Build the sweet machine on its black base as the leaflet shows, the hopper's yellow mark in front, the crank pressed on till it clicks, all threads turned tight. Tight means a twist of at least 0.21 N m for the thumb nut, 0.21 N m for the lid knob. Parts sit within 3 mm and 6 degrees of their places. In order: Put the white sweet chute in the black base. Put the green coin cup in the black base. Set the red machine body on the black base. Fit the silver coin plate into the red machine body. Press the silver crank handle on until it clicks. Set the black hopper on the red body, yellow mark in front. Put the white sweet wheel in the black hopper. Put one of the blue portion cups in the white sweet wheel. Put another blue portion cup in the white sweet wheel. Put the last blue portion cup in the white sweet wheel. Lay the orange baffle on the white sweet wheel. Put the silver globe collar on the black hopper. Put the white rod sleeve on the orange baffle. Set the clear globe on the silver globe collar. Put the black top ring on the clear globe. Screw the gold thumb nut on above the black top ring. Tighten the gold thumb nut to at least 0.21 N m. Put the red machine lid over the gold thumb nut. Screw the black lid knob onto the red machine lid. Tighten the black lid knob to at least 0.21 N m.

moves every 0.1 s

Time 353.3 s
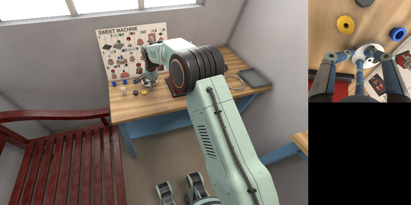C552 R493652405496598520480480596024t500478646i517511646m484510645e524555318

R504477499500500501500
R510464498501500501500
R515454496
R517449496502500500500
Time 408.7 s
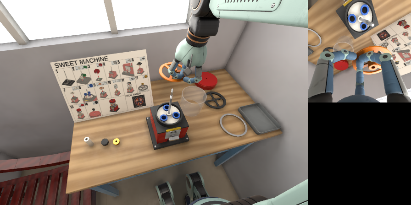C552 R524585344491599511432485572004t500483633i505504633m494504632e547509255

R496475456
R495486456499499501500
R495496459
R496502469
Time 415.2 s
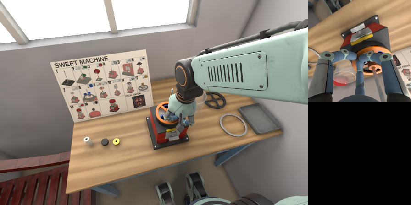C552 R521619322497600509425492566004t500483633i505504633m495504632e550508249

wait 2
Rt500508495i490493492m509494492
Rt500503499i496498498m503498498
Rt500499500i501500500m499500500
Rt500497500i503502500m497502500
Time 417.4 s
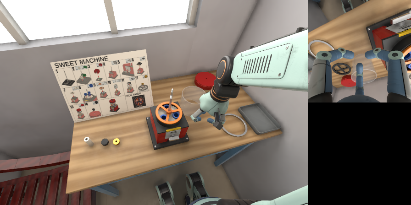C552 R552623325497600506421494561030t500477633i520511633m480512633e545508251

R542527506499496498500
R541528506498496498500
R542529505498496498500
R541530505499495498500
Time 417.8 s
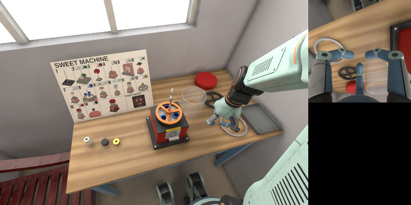C552 R570635327498600503417497556030t500477633i520511633m480512633e547511266

R540530504499495498500
R536528503498495498500
R531524502498496499500
R522518501499497499500
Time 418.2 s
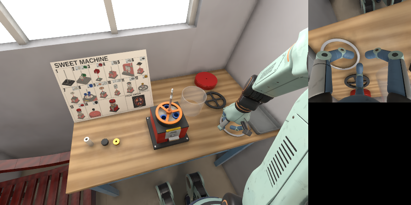C552 R583646328499600500414499551030t500477633i520511633m480512633e555516280

R514512501
R507506500500499499500
hold
hold
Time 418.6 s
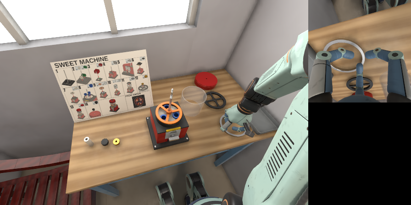C552 R587649328500600500413500549030t500477633i520511633m480512633e557518283

hold
hold
R500508500
R500515501500500499500
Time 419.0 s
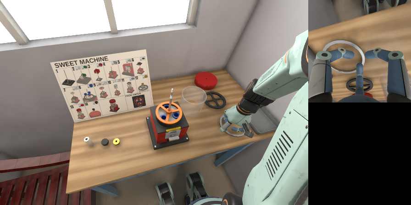C552 R587650329500600500413500549030t500477633i520511633m480512633e558518284

R501517501
R500515500
R500511500
R500508500
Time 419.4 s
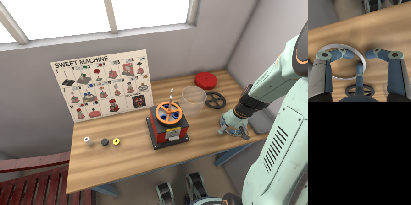C552 R587657329501600500413501549030t500477633i520511633m480512633e560521289

R500504500
hold
hold
Rt500506500i495498500m504497500
hold
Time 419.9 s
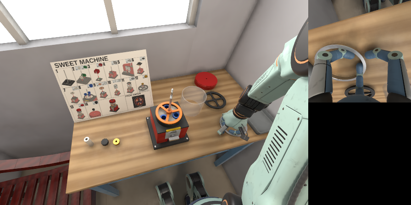C552 R587657329501600500413501549025t500480633i518510633m482511633e560521289

Ri495497500m504497500
Rt500504500i495497500m505498500
Rt500503500i495497500m505498500
Rt500504500i495497500m505498500
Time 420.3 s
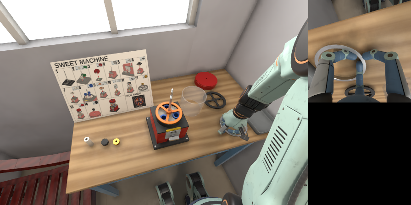C552 R587657329501600500413501549015t500484633i513508634m487508633e560521289

Rt500504500i500500499m504497500
Rt500505500m505497500
R500501500t500505499m505497499
Rt500505499m505497499
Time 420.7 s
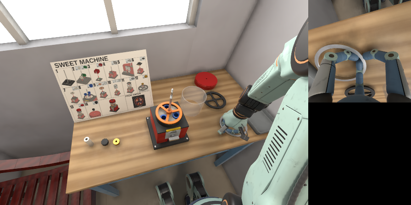C552 R587658329501600500413501549009t500489633i515508633m491505633e560521289

Rt500505499m505497499
Rt500505500m505498500
Rt500500499m501500499
Rt500507494i489494492m510495491
Rt500513488i480489484m518490481
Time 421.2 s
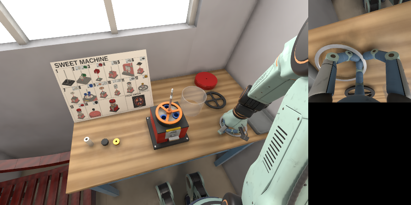C552 R587658329501600500413501549005t500492632i514508633m493503633e560521289

Rt500518485i475486477m523487475
Rt500514489i479488483m519490481
Rt500511491i482490486m516491485
hold
hold
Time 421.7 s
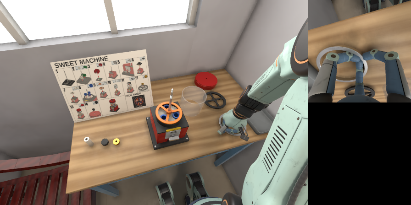C552 R587658329501600500413501549003t500493631i514508632m495502632e560521289

R497489500
R492477500
R481468498
R471463497t500512490i481489485m517491483
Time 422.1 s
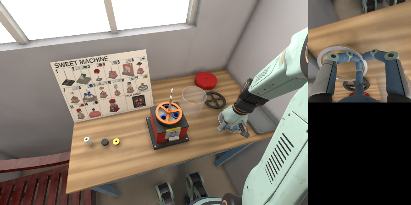C552 R582647328501600500413501549003t500493631i514508632m495502632e555517282

R466459497t500514488i479488482m519490480
R465459498500501500500t500515487i477487480m521489478
R465458498t500516486i476486478m522488476
R465458498
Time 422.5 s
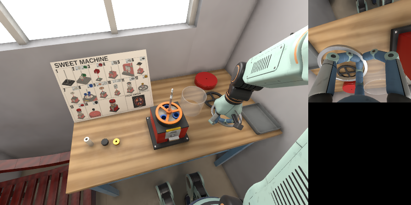C552 R567629327502600501413501550003t500494631i514508632m495502632e547511265

R465459498500500500500
R465459498
R465457499
R465457499500501500500
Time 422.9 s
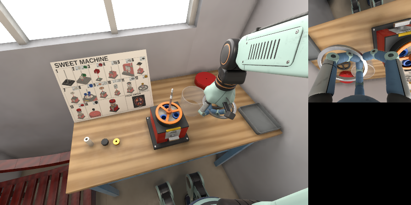C552 R552611327502600501413502550003t500494631i514508632m495502632e545508250

R464459499
R464460499
R463460499
R462461499
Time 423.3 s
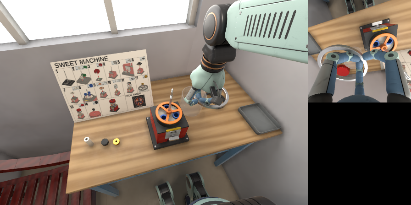C552 R536593326503600501414502551003t500494631i514508632m495502632e548507242

R459463499
R457467498
R453474496500500500500
R450483495
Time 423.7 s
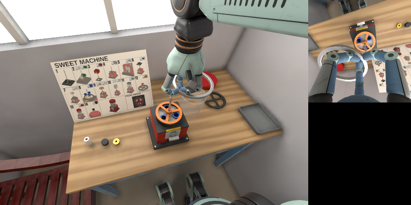C552 R517581325504600502414502551003t500494631i514508632m495502632e553508245

R447495493500501501500
R450508491
R467528494
R487544498
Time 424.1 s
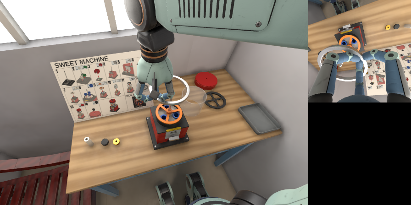C552 R500588322504600502414502552003t500494631i514508632m495502632e552508253

R498550500
R503548502
R505544503
R506539504
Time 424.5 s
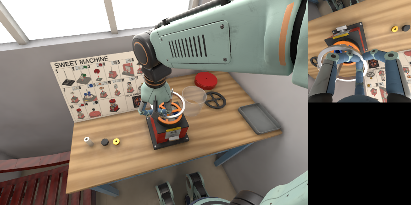C552 R501606322503600501414502551003t500494631i514508632m495502632e548509257

R505530503
R504519502
R502509501
Rt500515487i477487480m520489478
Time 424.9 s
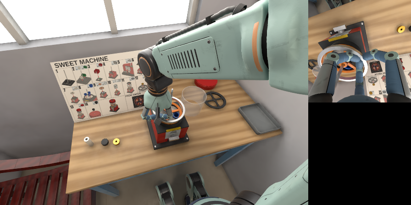C552 R502615323503600502414501551003t500494631i514508632m495502632e546510260

R500500500t500512491i481490486m516491484
Rt500511491i482490486
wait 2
Rt500512490i481489485m517491483
Rt500514488i479488482m519490480
Rt500515487i477487480m521489478
Rt500516486i476486478m522488476
R500500499
R501502499
R501504498
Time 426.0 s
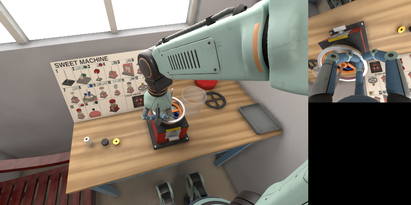C552 R503616323503600502414501551003t500494631i514508632m495502632e546510260

R501505498499500500500
R502505498
R502505498500500501500
R501505498500500501500
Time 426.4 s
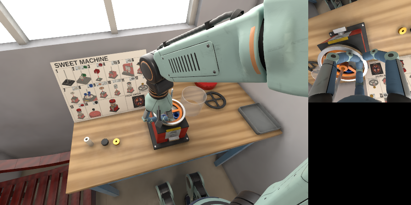C552 R503618322502600501414501551003t500494631i514508632m495502632e545510260

R500505499
R500505500
R500500500
hold
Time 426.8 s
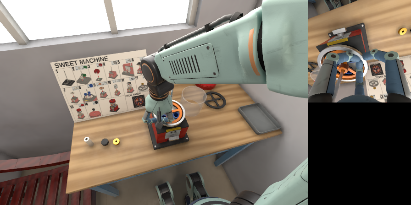C552 R503619322501600501414501551003t500494631i514508632m495502632e545510261

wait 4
Rt500513489i480489484m518490482
Rt500505496i491495495m508496494
Rt500499500i501500500m499500500
Rt500497500i502501500m498501500
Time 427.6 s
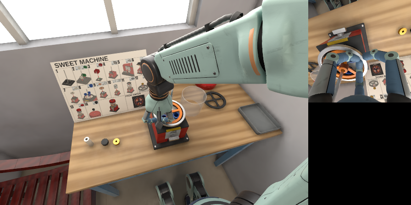C552 R503619322501600501414501551003t500493632i514508632m494502632e545510261

Rt500495500i504503500m496502500
Rt500490501i508505500m490506500
Rt500490501i507505500m490507500
Ri502501501m490507501
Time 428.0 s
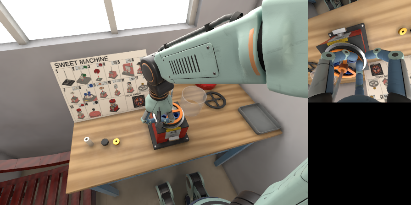C552 R503619322502600501414501551020t500484632i521512632m487507632e545510261

R500500500t500495501i496498501m496503501
R498494499t500496501
R495488497t500503499i497499497m504498498
R492489495t500512494i490495492m512493492
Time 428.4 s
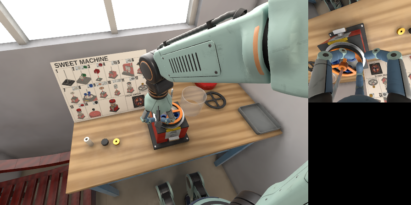C552 R502616321502600501414501551024t500480632i518510633m483510632e546509260

R492493494t500503500i497498500m502499500
R494497496t500502502m502499503
Rt500500503i500500504m500500504
Ri497499502m502499502
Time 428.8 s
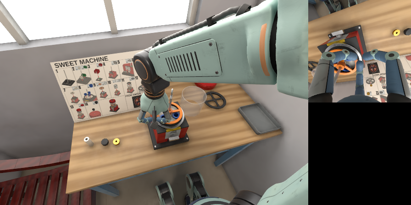C552 R500614320502600501414501551014t500485632i514508632m488507632e547509259

Rt500504500i496498500m504498500
Rt500504500i496497500m504498500
Rt500504500i496497500m504497500
Rt500504500i496497500m504497500
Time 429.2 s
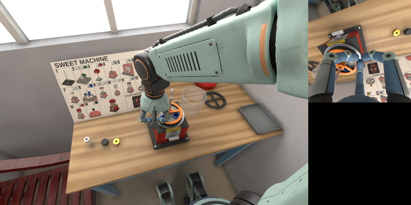C552 R500614320502600501414501551004t500490632i510505633m492505633e547509259

Rt500504500i496498500m504497500
R499500500t500495500i503502500m495503500
R487499497t500483500i514509499m484509499
R473500494t500482500
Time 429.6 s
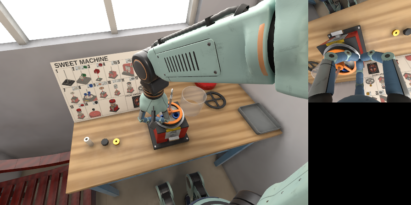C552 R498614319502600501414501551010t500486633i511506633m489506633e546509260

R460503492
R451506492
R447509493500499501500
R447511495
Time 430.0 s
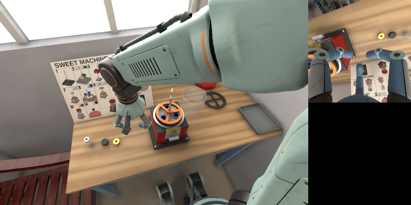C552 R478617316502600501414501551035t500473633i522513632m478513632e537512267

R448513496499499501500
R448515496
R448517496
R448518497
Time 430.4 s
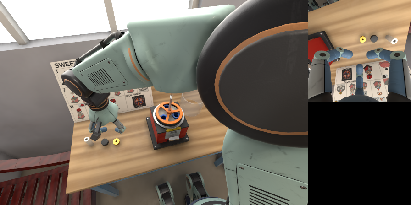C552 R458622314502600500414502550036t500473633i522513632m478513632e522519275

R450519497500499502500
R451520497
R455521496
R462521496500499501500
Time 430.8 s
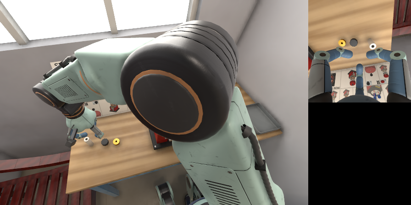C552 R435631312501600500413501549036t500473633i522513632m478513632e505529280

R472518496
R483513497
R492507498
hold
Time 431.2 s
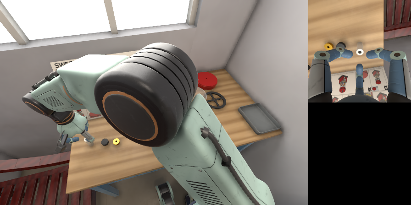C552 R426637311501600500413501549036t500473633i522513632m478513632e498535281

hold
hold
hold
R500508501
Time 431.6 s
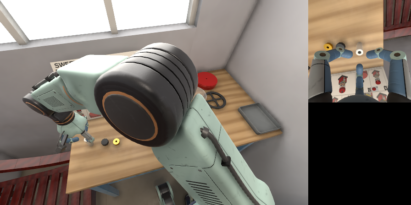C552 R426637311500600500413500549036t500473633i522513632m478513632e498535281

R500516501
R500519500
R500516500
R500513500
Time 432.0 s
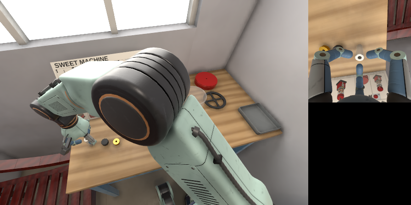C552 R426644311500600500413500549036t500473633i522513632m478513632e496537282

R500509500
R500505500
hold
R500500500
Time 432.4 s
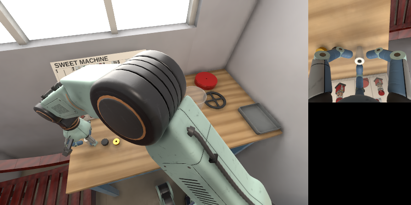C552 R426647311500600500413500549036t500473633i522513632m478513632e495538283

Rt500507499i496497500m504498500
hold
Rm504498500
Rt500503500i496498500m504498500
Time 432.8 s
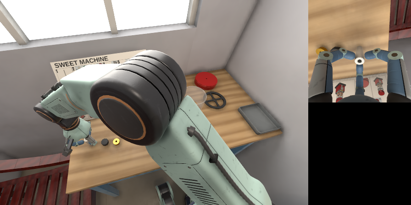C552 R426647311500600500413500549026t500480632i518511632m481511632e495538283

Ri496498500m504498500
Rt500502500i496498500m504497500
Rt500503500i496498500m504497500
Rt500504500i496498500m504497500
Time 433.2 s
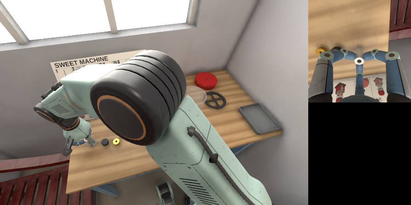C552 R426647311500600500413500549019t500482632i515509632m485508633e495538283

Rt500500499i499499499m501500499
Rt500501498i497498497m504498497
Rt500503497i494496495m506497495
Rt500505497m507496495
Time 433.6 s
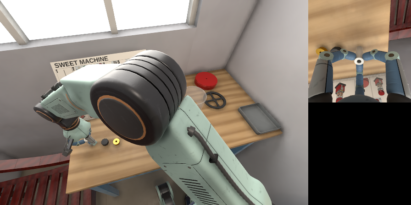C552 R426647311500600500413500549017t500482632i514508631m487508632e495538283

Rt500504498
Rm505497497
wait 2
R503489501
R508478502
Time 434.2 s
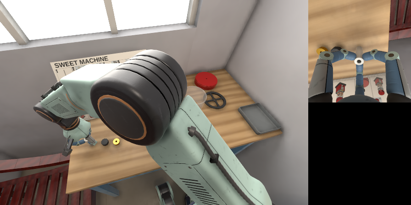C552 R426647311500600500413500549016t500482632i514508631m487508632e496537282

R519469505500498500500
R528465508500497500500
R534462510500496500500
R535462510500496499500
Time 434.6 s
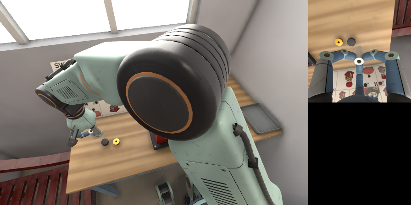C552 R437631314500600500411499545016t500482632i514508631m487508632e507528280

R535461510500496499500
R535462510500496499500
R536463510500496499500
R536462510500497500500
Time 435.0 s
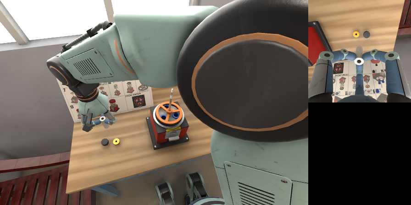C552 R453614319500600501408500540016t500482632i514508631m487508632e522519275

R537462509500497500500
R537463509500497499500
R536464509500497499500
R537464509500497499500
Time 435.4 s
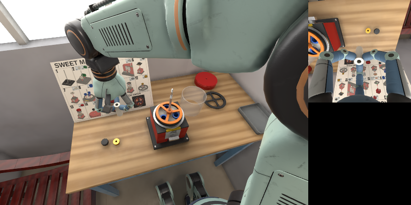C552 R469598323500600501407499535016t500482632i514508631m487508632e535513269

R539464509500497499500
R539466508500497499500
R539467508
R541468508500498499500
